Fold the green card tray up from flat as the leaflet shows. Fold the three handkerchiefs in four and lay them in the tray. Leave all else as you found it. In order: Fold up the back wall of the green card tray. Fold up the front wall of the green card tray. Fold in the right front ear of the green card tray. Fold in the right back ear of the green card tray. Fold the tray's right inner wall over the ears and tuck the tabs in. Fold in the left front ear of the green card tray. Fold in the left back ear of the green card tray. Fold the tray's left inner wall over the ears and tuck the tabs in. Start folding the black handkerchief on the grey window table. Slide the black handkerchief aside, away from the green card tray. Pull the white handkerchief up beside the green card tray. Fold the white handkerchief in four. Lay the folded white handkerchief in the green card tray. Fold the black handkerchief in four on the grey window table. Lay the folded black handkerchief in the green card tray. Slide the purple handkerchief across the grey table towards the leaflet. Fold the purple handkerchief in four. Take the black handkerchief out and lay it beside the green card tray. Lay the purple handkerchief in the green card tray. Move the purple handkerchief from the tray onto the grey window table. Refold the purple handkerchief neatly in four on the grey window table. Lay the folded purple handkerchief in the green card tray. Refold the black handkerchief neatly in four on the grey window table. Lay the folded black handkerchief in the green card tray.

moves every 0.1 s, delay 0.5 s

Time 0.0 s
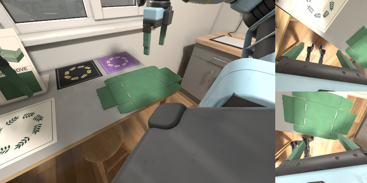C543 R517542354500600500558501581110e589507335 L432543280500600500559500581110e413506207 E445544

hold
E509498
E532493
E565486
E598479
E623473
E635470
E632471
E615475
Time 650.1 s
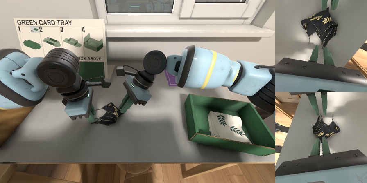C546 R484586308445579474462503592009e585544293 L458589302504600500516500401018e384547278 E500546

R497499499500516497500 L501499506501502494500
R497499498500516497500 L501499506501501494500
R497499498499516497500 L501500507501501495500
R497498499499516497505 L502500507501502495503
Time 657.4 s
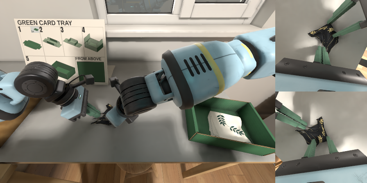C546 R480592305463588530565501576036e572518292 L461592306540591510524500403002e371554265 E500546

hold
L499501503500500500511
L498501505
hold
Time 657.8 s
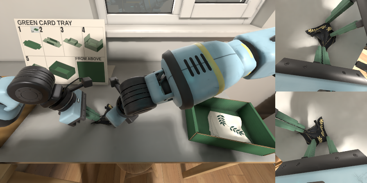C546 R480592305463588530565501576036e572518292 L462592303540591513531499405002e370555264 E500546

hold
hold
hold
hold
L497496502500500500503
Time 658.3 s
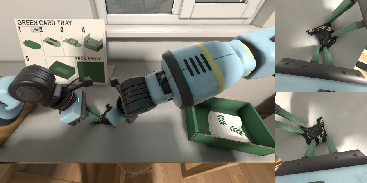C546 R480592305463588530565501576036e572518292 L461592304540591512531499405013e370555264 E500546

L495491502500500500508
L494488502500502500500
L495488503500504501510
L497490504500508502500
L499493503500513503510
L500497503500515503500
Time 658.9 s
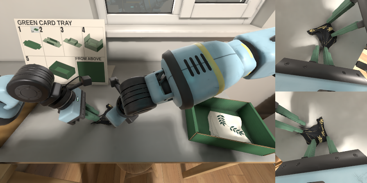C546 R480592305463588530565501576036e572518292 L461591304540591513531500405021e370554263 E500546

L501498504500515503510
L501499504499515503500
L501499504499515503511e509496511
L501499504500515503500e508494510
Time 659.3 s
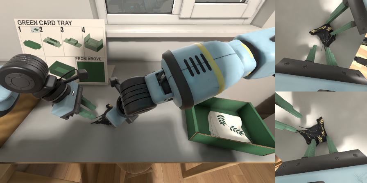C546 R480592305463588530565501576036e572518292 L459586305539591509522501402038e370552264 E500546

L501499504500515503510e509497510
L501499503500515503500
L501500504500515503510
L501499504500515503500
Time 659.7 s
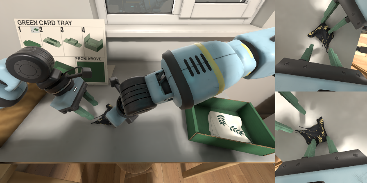C546 R480592305463588530565501576036e572518292 L459585306536593502502501400051e374552268 E500546

L501499504500514503505
L500499504500512503500
L500500503500509502500
hold
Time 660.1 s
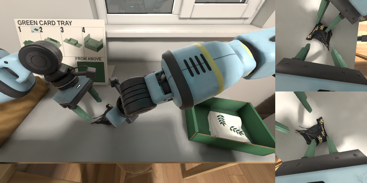C546 R480592305463588530565501576036e572518292 L460584307531595493476500403079e378550272 E500546

hold
hold
L501502501501500502496
L503504501501501504488
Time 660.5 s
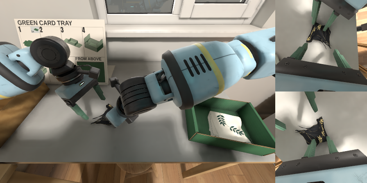C546 R480592305463588530565501576036e572518292 L460584308525596487458499409087e382550277 E500546

L506505502502501505500
L507506503504500507493
L507507502504501508500
L505507502504501508496
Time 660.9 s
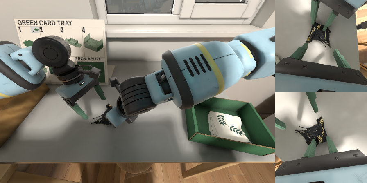C546 R480592305463588530565501576036e572518292 L460584308524596487456499410086e383550277 E500546

L504508502504501508500
L502509502503500507500
L500508503502500506500
L499507503502500504500
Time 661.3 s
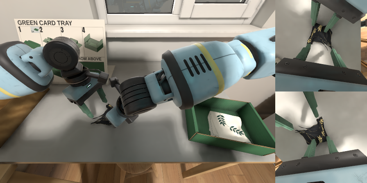C546 R480592305463588530565501576036e572518292 L463586309516598491455499411068e386549280 E500546

L499504502
L499502501500500501500
L499501501
hold
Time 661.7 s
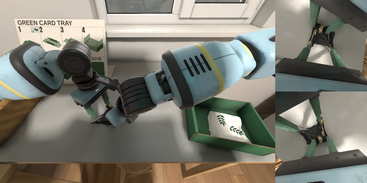C546 R480592305463588530565501576036e572518292 L464589309504600497454499411064e391548283 E500546

L499501501500500500494
L499503500e498497499
L498507499501501501500
L498508499
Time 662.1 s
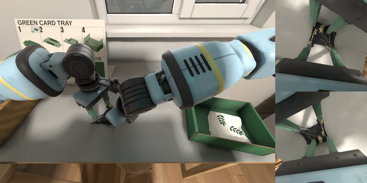C546 R480592305463588530565501576036e572518292 L464590310501600498454499411064e392549284 E500546

L499508499
L500505501
L500503501
hold
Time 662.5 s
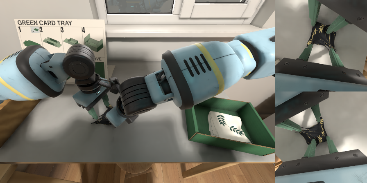C546 R480592305463588530565501576036e572518292 L464591309500600498454499411058e392548284 E500546

hold
hold
L499502501
L499504501
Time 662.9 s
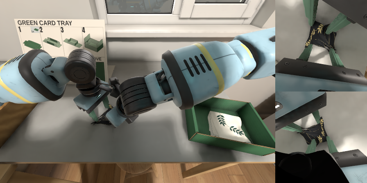C546 R480593305463588530565501576036e572518292 L464594309500600499454499411058e391549284 E500546

L500507501
L500509501
L499512501499500501500
L499513501
L499515501
hold
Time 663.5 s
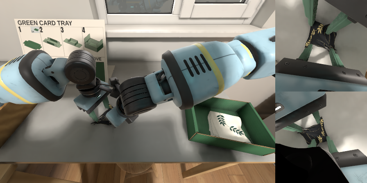C545 R480593305463588530565501576036e572518292 L464594309500600500453500411058e391549284 E500546

hold
hold
L499516501
hold
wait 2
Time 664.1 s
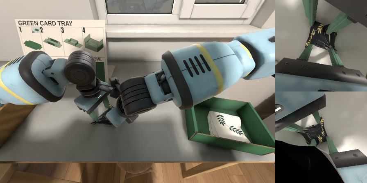C545 R480593305463588530565501576036e572518292 L464594309500600501454501411057e391550284 E500546

R501513499
R502515499
R502516499
R502517499497500499504
R502516498497499499500
R502514498497497498511
R503513497496495497500
R503513496496493497518
R504513495497493498500
